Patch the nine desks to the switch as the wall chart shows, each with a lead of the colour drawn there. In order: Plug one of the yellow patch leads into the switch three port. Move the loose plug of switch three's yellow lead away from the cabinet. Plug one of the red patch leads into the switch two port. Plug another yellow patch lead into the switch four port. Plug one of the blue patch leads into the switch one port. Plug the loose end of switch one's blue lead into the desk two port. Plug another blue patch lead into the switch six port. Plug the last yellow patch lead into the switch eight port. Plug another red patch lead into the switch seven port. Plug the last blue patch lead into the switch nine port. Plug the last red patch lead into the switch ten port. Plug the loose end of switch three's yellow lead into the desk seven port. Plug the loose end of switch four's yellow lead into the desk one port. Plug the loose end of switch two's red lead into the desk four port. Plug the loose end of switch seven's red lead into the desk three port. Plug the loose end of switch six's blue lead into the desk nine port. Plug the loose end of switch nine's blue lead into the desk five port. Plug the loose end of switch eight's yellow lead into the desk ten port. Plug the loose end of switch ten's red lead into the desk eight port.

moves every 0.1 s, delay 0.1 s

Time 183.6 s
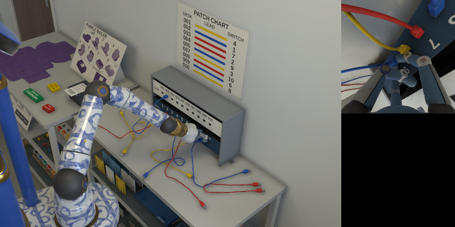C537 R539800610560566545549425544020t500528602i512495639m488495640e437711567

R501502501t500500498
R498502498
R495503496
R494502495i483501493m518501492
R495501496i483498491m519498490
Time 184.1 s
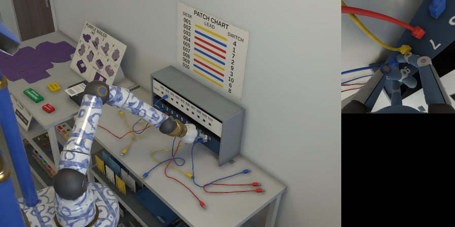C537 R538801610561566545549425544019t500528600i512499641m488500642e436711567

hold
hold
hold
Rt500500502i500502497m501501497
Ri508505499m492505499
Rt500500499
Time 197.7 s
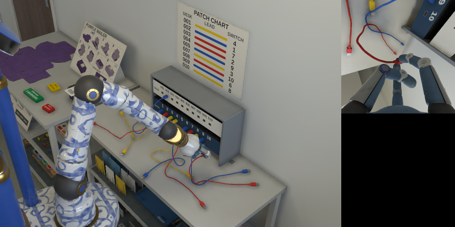C537 R535781563556576533566435537019t500527600i512503644m487504643e440680525

R490529554500489500500e508519537
R493528554500490500500e508523540
R500526547500492500500e510524536
R508524539501494500500e514525530
R514519528e515522522
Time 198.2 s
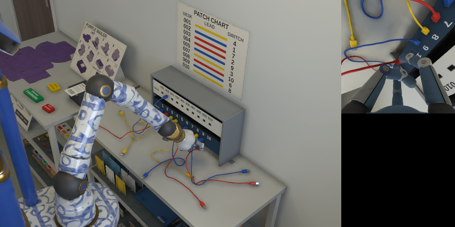C537 R531796590550576541559435548019t500527600i512503644m487504643e444690543

R516513518e514517514
R510506509e508510507
R504501502e502504502
Re500500501
hold
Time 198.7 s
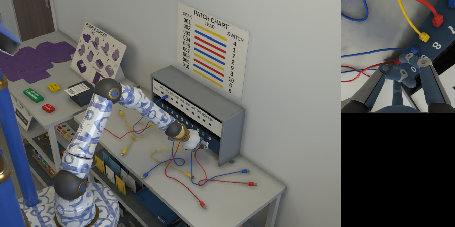C537 R536801597549576543558435548019t500527600i512503644m487504643e450697549

hold
R501500500
R503499503501501499500t500500499
R506499505
R506499505501501499500
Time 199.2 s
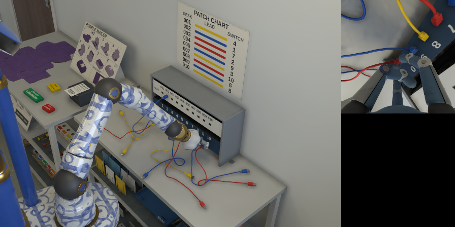C537 R537801597550575543558434547019t500527600i512503644m487504643e450697550

R506499504t500501501
R505499505
R506499505t500501502
R505500503
hold
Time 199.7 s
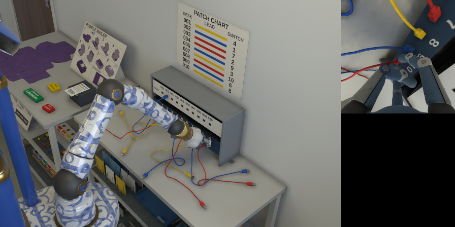C537 R540800600551575543558433547020t500528601i512502643m487503643e452699550

hold
hold
Rt500499499i486497496m513497498
Ri482496490m518495490
Rt500500499m518496489
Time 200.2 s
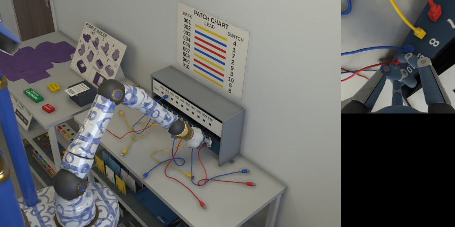C537 R540801600551574543558433547019t500528601i512501644m487502644e452699550

Ri482498489
Rt500500501m518499490
Rt500500501i483499490
hold
hold
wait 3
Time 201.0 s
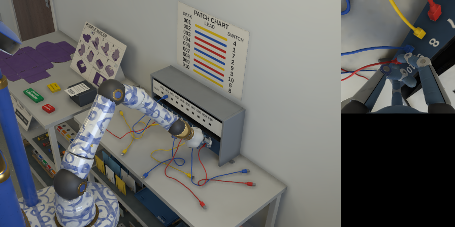C537 R541801600551574543558433546019t500528602i511500642m487501643e453699550

R502501502502500498500
R504502505504500496500
R507501507505500494500
R508501508505500493500
R510500508503500495500
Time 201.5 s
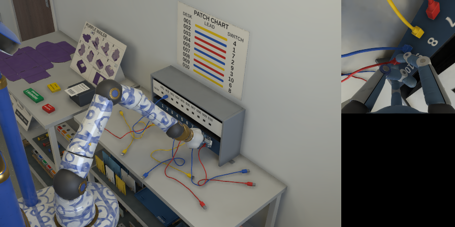C537 R542800601555569547554427542020t500528602i512496640m487497641e450702555

R511500509
hold
hold
R502502502
R498503499
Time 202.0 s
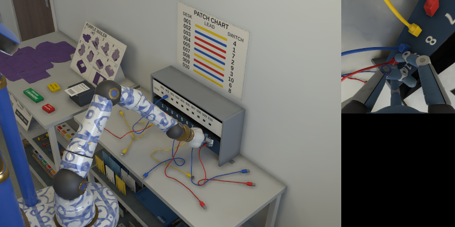C537 R544800603557566548552425541021t500528602i512494639m488495639e449705558

R496503497
R495503496
R496503497
R498502498
hold
